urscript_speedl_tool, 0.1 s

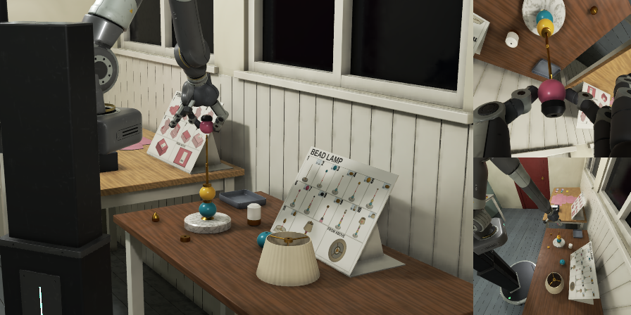R -95 409 2227, 12 84 52, -91 -12 40, 40, tips 0 -34 176, 30 107 171, 0 30 178, -30 99 175. Base. Camera 749, 0 23 97, 100 0 0

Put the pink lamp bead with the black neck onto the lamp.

speedl(in_tool([0.029, -0.007, 0.034, 0.00, 0.00, 0.00]), a=5)
rq_move(213)
set_thumb([0.000, 0.000, 0.000])
set_index([0.000, 0.000, 0.000])
set_middle([0.000, 0.000, 0.000])
set_ring([0.000, 0.000, 0.000])
set_base([0.000, 0.000, 0.00])
